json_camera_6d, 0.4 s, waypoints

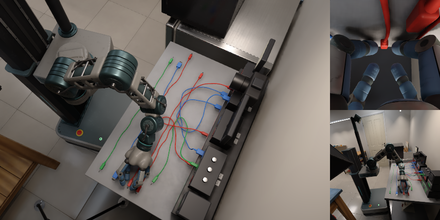R -140 287 962, -36 90 26, 47 41 -78, 37, tips 0 -28 157, 28 0 157, 0 28 158, -28 0 158. Base. Camera 1035, 2 -38 -93
{"arm": {"position": [-0.140, 0.287, 0.962], "rotation": [0.808, 0.155, 0.568, 0.469, 0.414, -0.780], "gripper": 0.037, "thumb": [0.000, -0.028, 0.157], "index": [0.028, 0.000, 0.157], "middle": [0.000, 0.028, 0.158], "ring": [-0.028, 0.000, 0.158]}, "base": [0.000, 0.000, 0.000]}

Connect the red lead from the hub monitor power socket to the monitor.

{"arm": {"position": [-0.140, 0.289, 0.968], "rotation": [0.809, 0.152, 0.568, 0.469, 0.414, -0.780], "gripper": 0.038, "thumb": [0.000, -0.028, 0.157], "index": [0.028, 0.000, 0.158], "middle": [0.000, 0.029, 0.158], "ring": [-0.028, 0.000, 0.158]}, "base": [0.000, 0.000, 0.000]}
